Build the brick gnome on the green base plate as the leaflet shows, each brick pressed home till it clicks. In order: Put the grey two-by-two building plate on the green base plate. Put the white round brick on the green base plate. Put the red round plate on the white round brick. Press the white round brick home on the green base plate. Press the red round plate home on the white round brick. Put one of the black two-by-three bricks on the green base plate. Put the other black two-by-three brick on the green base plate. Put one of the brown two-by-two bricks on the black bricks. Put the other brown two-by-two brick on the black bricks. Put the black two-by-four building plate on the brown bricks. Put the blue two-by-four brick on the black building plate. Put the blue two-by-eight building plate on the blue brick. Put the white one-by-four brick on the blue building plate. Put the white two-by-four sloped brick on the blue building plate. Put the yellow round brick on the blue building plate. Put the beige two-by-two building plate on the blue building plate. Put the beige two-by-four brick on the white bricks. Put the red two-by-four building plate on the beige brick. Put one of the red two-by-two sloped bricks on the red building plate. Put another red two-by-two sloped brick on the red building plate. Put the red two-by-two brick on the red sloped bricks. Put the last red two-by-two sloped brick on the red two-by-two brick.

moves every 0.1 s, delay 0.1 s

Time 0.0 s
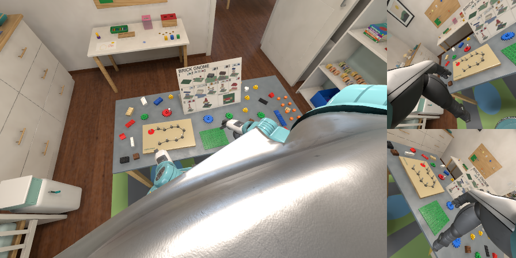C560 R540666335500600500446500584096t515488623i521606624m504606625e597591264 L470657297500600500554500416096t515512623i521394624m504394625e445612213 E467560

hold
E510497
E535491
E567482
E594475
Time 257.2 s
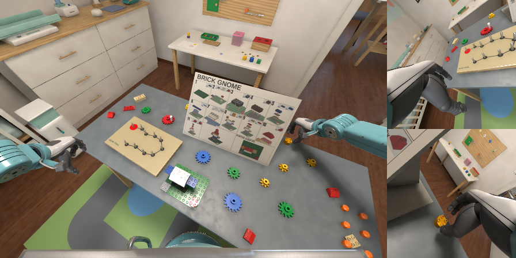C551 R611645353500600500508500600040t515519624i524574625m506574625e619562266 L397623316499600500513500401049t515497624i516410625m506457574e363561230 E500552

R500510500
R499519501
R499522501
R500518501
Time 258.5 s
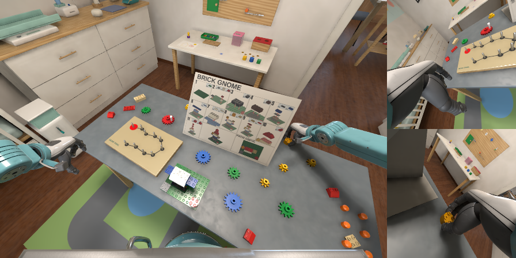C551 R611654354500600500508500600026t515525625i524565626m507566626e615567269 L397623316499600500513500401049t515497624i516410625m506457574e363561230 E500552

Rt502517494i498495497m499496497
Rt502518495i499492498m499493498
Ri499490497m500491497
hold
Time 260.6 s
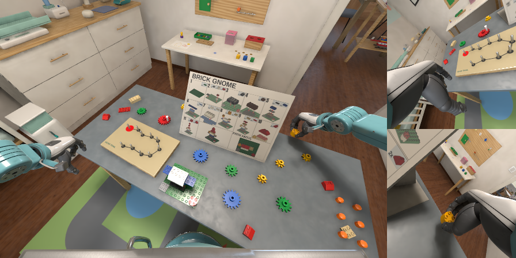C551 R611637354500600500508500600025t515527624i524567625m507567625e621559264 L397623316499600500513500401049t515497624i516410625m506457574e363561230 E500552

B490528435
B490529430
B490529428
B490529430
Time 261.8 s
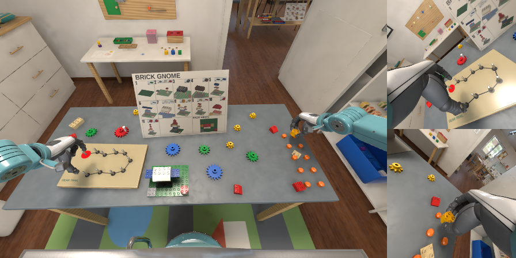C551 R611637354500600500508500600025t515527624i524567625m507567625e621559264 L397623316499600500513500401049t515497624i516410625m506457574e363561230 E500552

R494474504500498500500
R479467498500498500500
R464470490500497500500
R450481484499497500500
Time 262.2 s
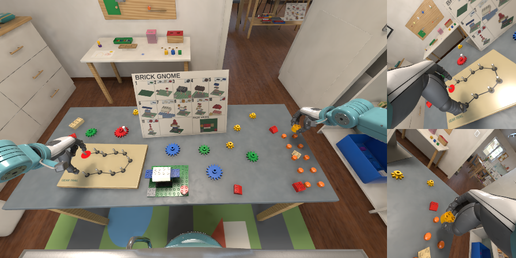C551 R607628354500600500506500600025t515527624i524567625m507567625e622556263 L397623316499600500513500401049t515497624i516410625m506457574e363561230 E500552

R441491482499497500500
R436498481500497500500
R436500481500496500500e492507512
R437500480500496500500
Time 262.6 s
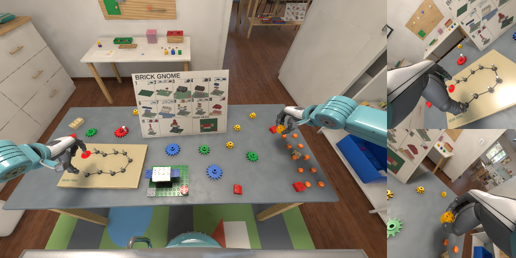C551 R584623347500600500501500600025t515527624i524567625m507567625e622556263 L397623316499600500513500401049t515497624i516410625m506457574e363561230 E500552

R437500481499496500500
R437501480499496500500t500516495
R437500481500495500500
R437500480500495501500e472517526
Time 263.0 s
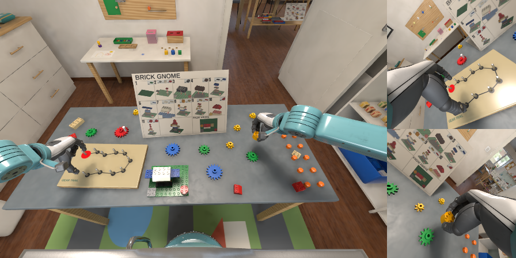C551 R557623339500600500495500600025t515527624i524567625m507567625e616562271 L397623316499600500513500401049t515497624i516410625m506457574e363561230 E500552

R436501480499495501500e467516529
R436500481499495500500e462517529
R437500481500495500500e456519527
R437500480500496500500e452518524
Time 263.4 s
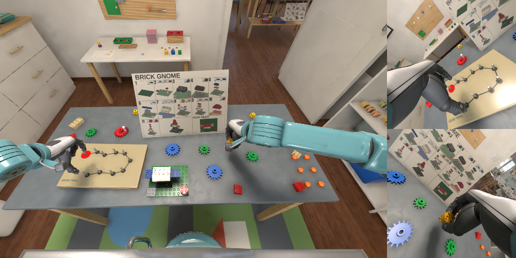C551 R530623331500600500488500599025t515527624i524567625m507567625e603569283 L397623316499600500513500401049t515497624i516410625m506457574e363561230 E500552

R437501480500496500500e448516522
R437500481500496500500e445514519
R437500480500496500500e443512515
R437500480500496500500e441510510
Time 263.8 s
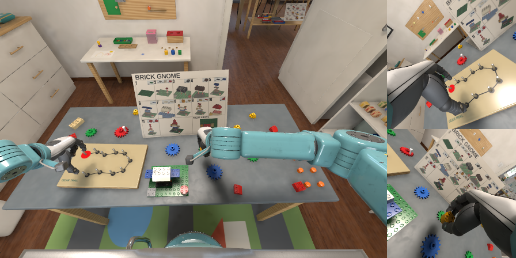C551 R503623323500600500482500598025t514527624i524567625m507567625e581576292 L397623316499600500513500401049t515497624i516410625m506457574e363561230 E500552

R437500480500496500500e440508505
R437500481500496501500e439505501
R437501481500497501500e440503496
R441506481500497500500t502517496e443503491
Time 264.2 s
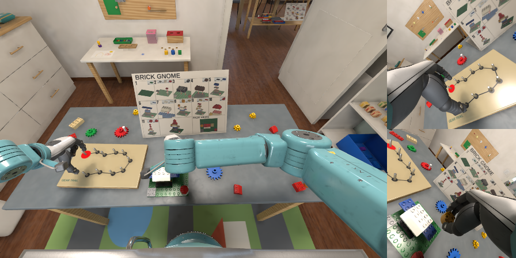C551 R476623315500600499477501597025t514527624i524567625m507567625e555579295 L397623316499600500513500401049t515497624i516410625m506457574e363561230 E500552

R448512483e450503487
R467519490501499501500e469505487
R486522496e488507491
R498516499
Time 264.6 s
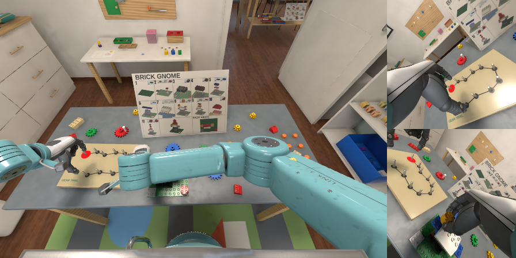C551 R455628309501600500474500597025t515527624i524567625m507567625e535581291 L397623316499600500513500401049t515497624i516410625m506457574e363561230 E500552

hold
R500501501
hold
hold
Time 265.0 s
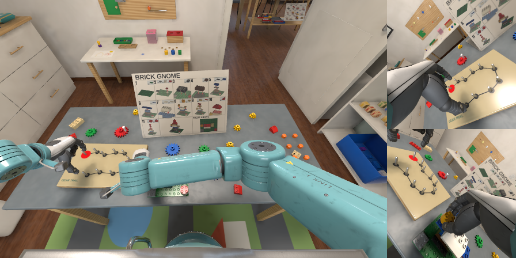C551 R454632309500600500474500597025t515527624i524567625m507567625e535582290 L397623316499600500513500401049t515497624i516410625m506457574e363561230 E500552

R503502499500501500500
R504504498e503508495
R503504499e502510493
R501504499e500508493
R501504500e500505496
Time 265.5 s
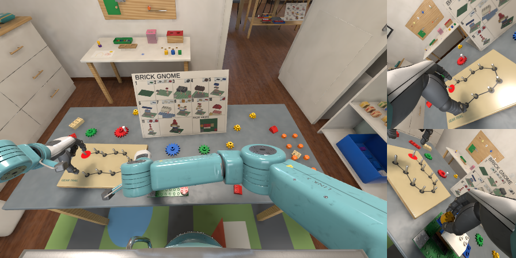C551 R455633308500600500475500597025t515527624i524567625m507567625e535585288 L397623316499600500513500401049t515497624i516410625m506457574e363561230 E500552

R500504500
R501503502
hold
R501502502500501499500
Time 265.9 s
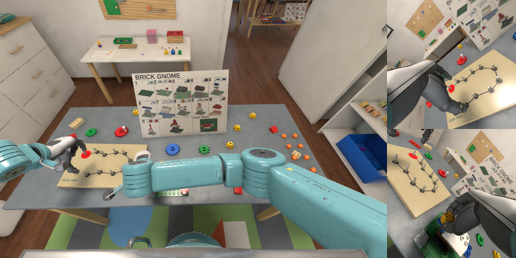C551 R455634309500600500475500597025t515527624i524566625m507567625e535586287 L397623316499600500513500401049t515497624i516410625m506457574e363561230 E500552

R501502501
hold
Rt503517495
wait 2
R501504500t504526491i498487496m499487495
R501506500t504531488i498484495m499485494
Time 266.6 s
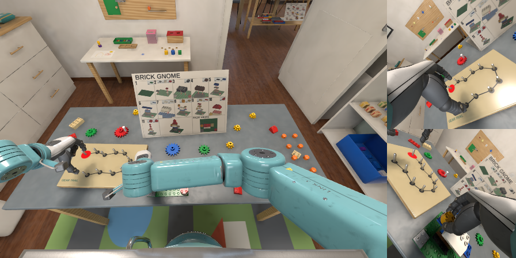C551 R455634309500600500476500597024t515527624i524566625m507567625e535586287 L397623316499600500513500401049t515497624i516410625m506457574e363561230 E500552

R502509500t505532487i498483495m499484494
R502510500
R502510500
R502510500
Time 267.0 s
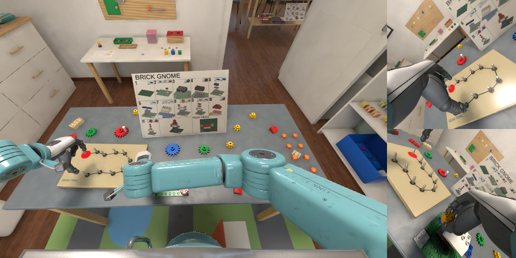C551 R455635309500600501476499597023t515528624i525566625m506566624e535586287 L397623316499600500513500401049t515497624i516410625m506457574e363561230 E500552

R503511500
R503512500
hold
hold
R500500500500500500500t501517496i498491498m500492498
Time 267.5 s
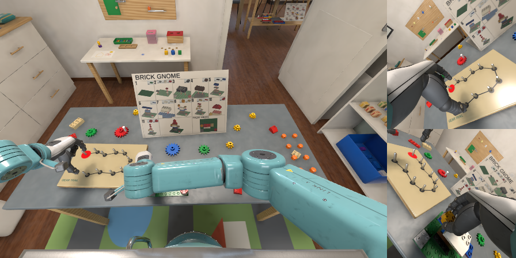C551 R455635309499600501475499597023t515528624i525566625m506566624e535587287 L397623316499600500513500401049t515497624i516410625m506457574e363561230 E500552

R500500500499500500500t500499500i500499500m500499500
Ri500501500m500501500
Rt500499500i500502500
Rt500499500i500502500m500502500
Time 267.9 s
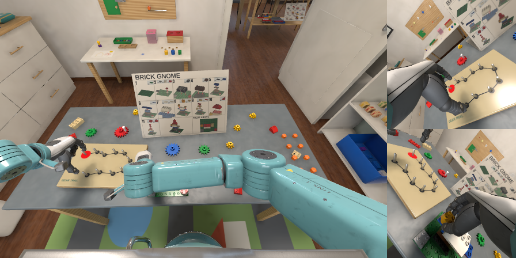C551 R455635309499600500475499597027t515526624i525568626m506568625e536587287 L397623316499600500513500401049t515497624i516410625m506457574e363561230 E500552

R500499500t500498500i500502500m500502500
R500490500t500494500i500505500m500506500
R500480500t500495500i499504500
R500474500m500503500
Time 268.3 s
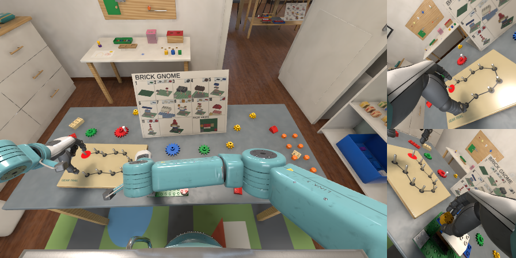C551 R455632309499600500475500597035t515522624i525572626m506572625e536586287 L397623316499600500513500401049t515497624i516410625m506457574e363561230 E500552

R500474500t500499500
R500483500m500499500
hold
R500499500
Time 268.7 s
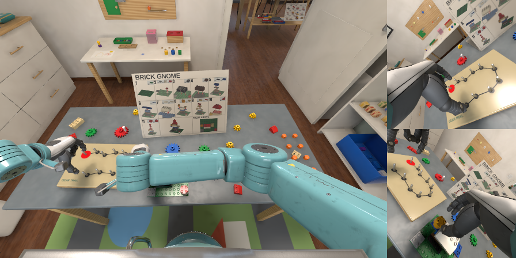C551 R455624308499600500475500597038t515520624i524573626m506574625e535584289 L397623316499600500513500401049t515497624i516410625m506457574e363561230 E500552

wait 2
Rt500497501i499505501m500496498
Rt500487502i497516502m499483488
Rt500477501i494522501m499472468
Rt501475498i495525497m500477459
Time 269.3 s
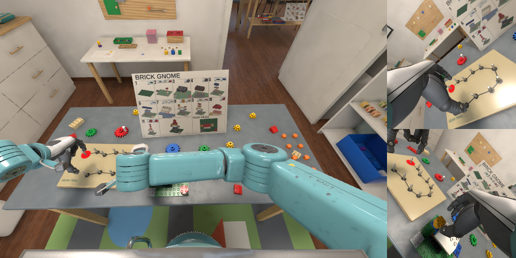C551 R455624308499600500475500597043t514515625i523580627m506566621e535584289 L397623316499600500513500401049t515497624i516410625m506457574e363561230 E500552

Rt501481497i495516496m501489466
Rm501497485
Rm501499494
Rm500501496
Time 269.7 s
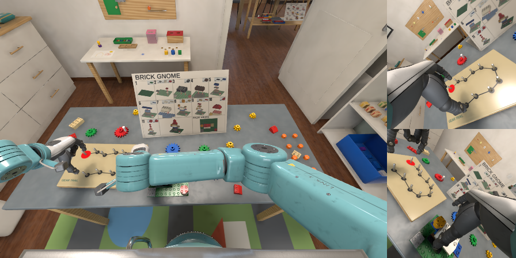C551 R455624308499600500475500597069t515489623i516603625m506543578e535584289 L397623316499600500513500401049t515497624i516410625m506457574e363561230 E500552

R502500501t500502501i499496501m500501497
R511501502t499507501i499491501
R523503504500499500500t500511501i500488500e524500507
R538505507500497500500t500513501i500493499
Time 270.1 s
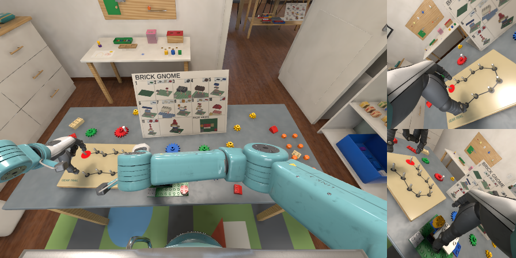C551 R457624309499600500475500597065t515490624i515597626m506544575e537584290 L397623316499600500513500401049t515497624i516410625m506457574e363561230 E500552

R549506510500497500500i500497497
R556507511500496500500i500494490
R560507511500495500500t500501497i501489482e565496500
R562507511499495499500t500505493i501490485e567491496
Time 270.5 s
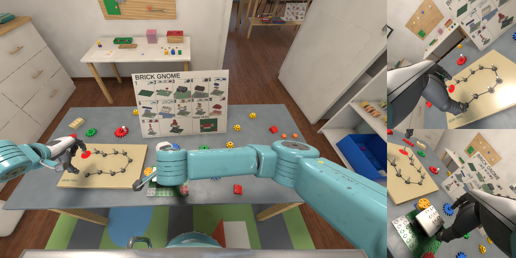C551 R476626312499600501471499596046t515504625i515587623m506544574e558585292 L397623316499600500513500401049t515497624i516410625m506457574e363561230 E500552

R562507512499495499500t500510485i500498492e566488491
R561507511500494500500t500510484i500498498e564485485
R561507511500494500500t500508490i500501499e562481480
R561508512499494500500t500503502i501494498m500500499e558478476
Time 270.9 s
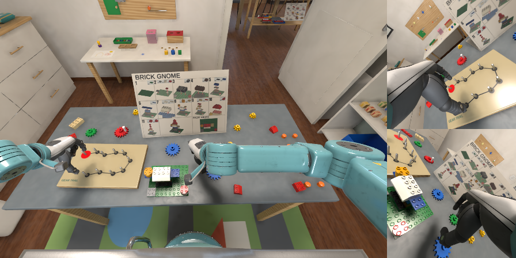C551 R502629317499600501463499593032t516514612i516578608m506544574e586580287 L397623316499600500513500401049t515497624i516410625m506457574e363561230 E500552

R562508512499493500500t500499500i500498500m500500499e553475473
R562507512500493500500t500501498i500498500e548473470
R561507511500493500500t500507495i500495499m500500498
R561507511500493499500t501513495i502490497m500500497
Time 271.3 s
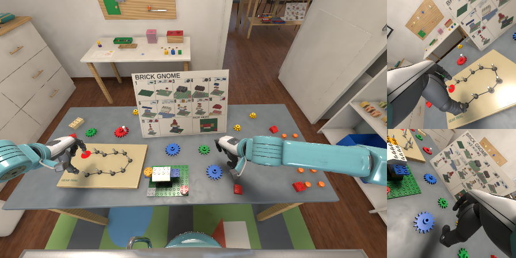C551 R528632321499600500454500589028t516516609i516574607m506544574e609570276 L397623316499600500513500401049t515497624i516410625m506457574e363561230 E500552

R562507512500494499500t501500499i500502501m500500501
R562507512500494500500t500495500i499506502
R561507511499494500500
R560507511499494500500
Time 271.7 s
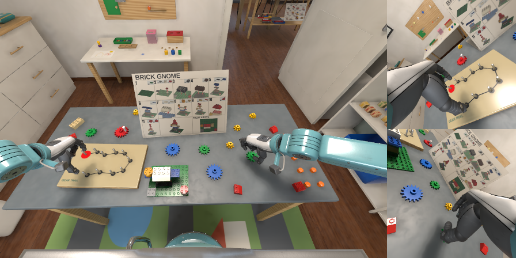C551 R555635326500600500446500584022t517521606i517573607m506544573e621559264 L397623316499600500513500401049t515497624i516410625m506457574e363561230 E500552

R558507512500494500500
R557507512501494500500
R557506511500494500500
R558507510500495500500
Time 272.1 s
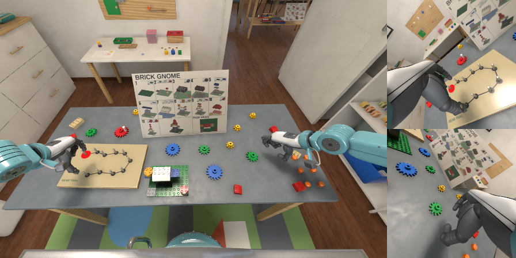C551 R580638330500600500439500579026t516518606i516575608m506544574e625553258 L397623316499600500513500401049t515497624i516410625m506457574e363561230 E500552

R559508510500495500500
R556513510500495499500
R550518510500496499500e490517514
R534522507
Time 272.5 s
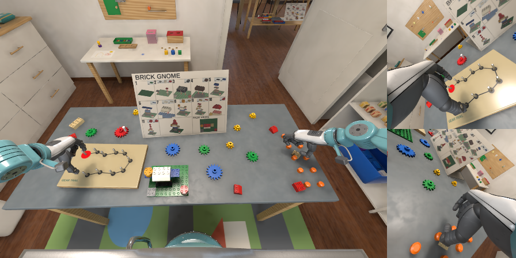C551 R604642334500600499433500575026t516518606i516575608m506544574e624557258 L397623316499600500513500401049t515497624i516410625m506457574e363561230 E500552

R516524503
R504518500
R501508500
hold
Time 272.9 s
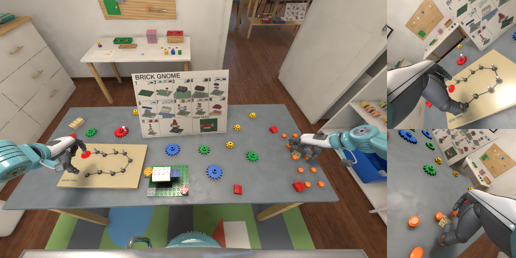C551 R613651336500600499432501573026t516518606i516575608m506544574e620563262 L397623316499600500513500401049t515497624i516410625m506457574e363561230 E500552

hold
R500510501
R500519501
R499523500
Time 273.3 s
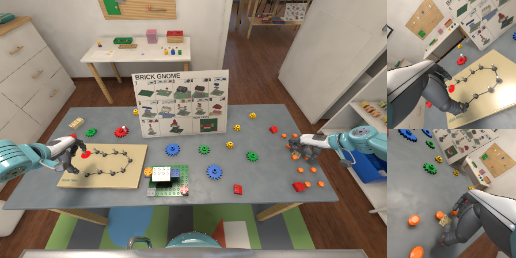C551 R614653336501600499432501573026t516518606i516575608m506544574e619565263 L397623316499600500513500401049t515497624i516410625m506457574e363561230 E500552

R500519500
R500511500
R500504500
R500502500500500500500
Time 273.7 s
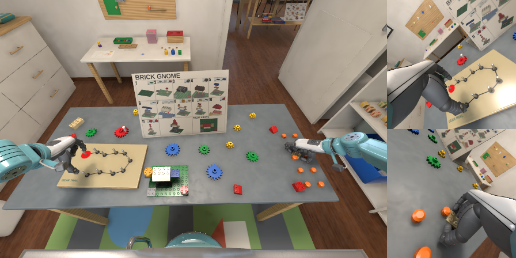C551 R614660336500600499432501574026t516518606i516575607m506544574e615570266 L397623316499600500513500401049t515497624i516410625m506457574e363561230 E500552

Rt500502500i500498501
Rt501504500i501496501
R500502499t501504500i501495501
Rt500503500i500495500
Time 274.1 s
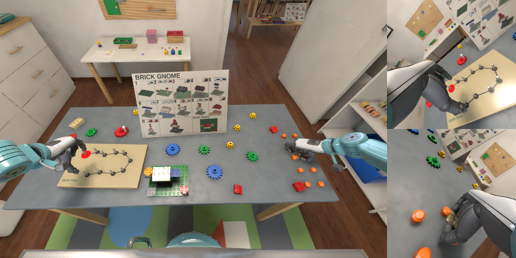C551 R614660336500600500432500574024t516520606i517573607m506543574e615571266 L397623316499600500513500401049t515497624i516410625m506457574e363561230 E500552

Rt500502500i500495500
Ri500495500
Rt501503500i501496501
Rt500499500i500500501
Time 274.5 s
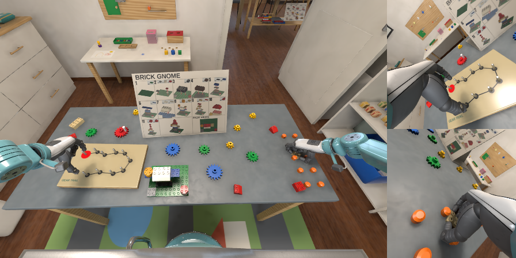C551 R613660336500600500432500574017t517523606i517567607m506543574e615571266 L397623316499600500513500401049t515497624i516410625m506457574e363561230 E500552

Rt500502499i500499499m500500499
Rt500504498i500496498m500500497
Rt500505498
Rt500505499i501494499m500500497
Rm500500497
Rm500500497
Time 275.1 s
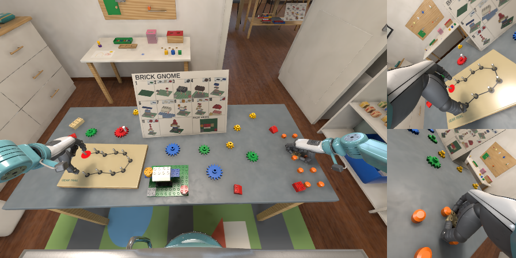C551 R614660336500600500432500574016t517525606i517567607m506543571e615571266 L397623316499600500513500401049t515497624i516410625m506457574e363561230 E500552

Rm500500497
R500500500
R500492500m500500497
R500482500
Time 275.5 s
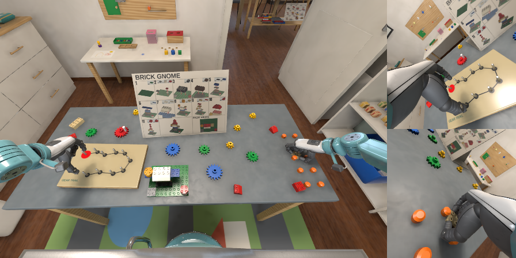C551 R614660336500600500432500574016t517525607i517567608m506544567e615570266 L397623316499600500513500401049t515497624i516410625m506457574e363561230 E500552

R496469500500501500500t500502498i501495498m500500497
R489462498500502500500t500501499i501497499m500501499e519468486
R475464495500504500500m500501500e518467484
R461472491500505501500i500496498e514472485
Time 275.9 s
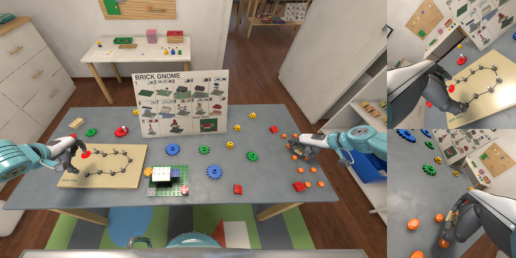C551 R611649336501600500433501574016t517525607i518567608m506544564e621561261 L397623316499600500513500401049t515497624i516410625m506457574e363561230 E500552

R451483489500506501500t500502499i500495498
R448490489500507501500t500503499m500500499
R450494489500507501500t500504498i501494498
R454495490499507501500
